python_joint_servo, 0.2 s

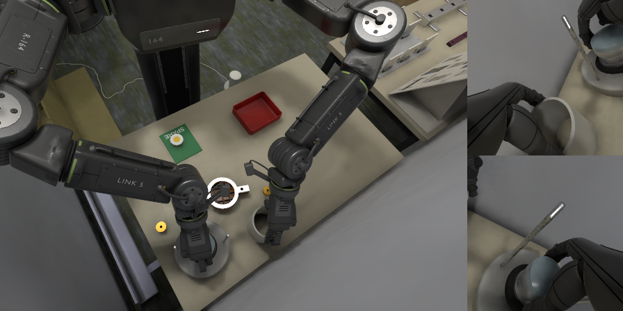R joints 96 26 -123 96 50 -58 100, 581 -108 68, -1 0 -100, 99 -16 0, 63, tips 12 1 105, 20 77 106, 5 77 106, -8 34 56, -18 33 50. L joints 95 27 -119 93 55 -41 67, 588 61 84, 0 0 -100, -94 35 0, 81, tips 12 11 103, 20 -86 105, 5 -84 105, -9 -36 47, -18 -35 43. Torso joints 718. Base. Camera 640 -125 722, -35 24 -90, 38 92 10
right.servo_j([1.680, 0.461, -2.145, 1.674, 0.867, -1.019, 1.739])
right.gripper.move(0.063)
right.move_thumb(0.012, 0.001, 0.105)
right.move_index(0.020, 0.077, 0.106)
right.move_middle(0.005, 0.077, 0.106)
right.move_ring(-0.008, 0.034, 0.056)
right.move_little(-0.018, 0.033, 0.050)
left.servo_j([1.662, 0.475, -2.072, 1.616, 0.963, -0.718, 1.176])
left.gripper.move(0.081)
left.move_thumb(0.012, 0.011, 0.103)
left.move_index(0.020, -0.086, 0.105)
left.move_middle(0.005, -0.084, 0.105)
left.move_ring(-0.009, -0.036, 0.047)
left.move_little(-0.018, -0.035, 0.043)
torso.move(0.718)
base.move(0.000, 0.000, 0.000)

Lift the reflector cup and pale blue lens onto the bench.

right.gripper.move(0.056)
right.move_thumb(0.012, 0.005, 0.105)
right.move_index(0.020, 0.073, 0.106)
right.move_middle(0.005, 0.072, 0.106)
right.move_ring(-0.008, 0.033, 0.055)
left.servo_j([1.660, 0.474, -2.073, 1.615, 0.963, -0.718, 1.176])
left.move_thumb(0.012, 0.012, 0.103)
left.move_index(0.020, -0.086, 0.106)
left.move_middle(0.005, -0.087, 0.105)
left.move_ring(-0.009, -0.036, 0.048)
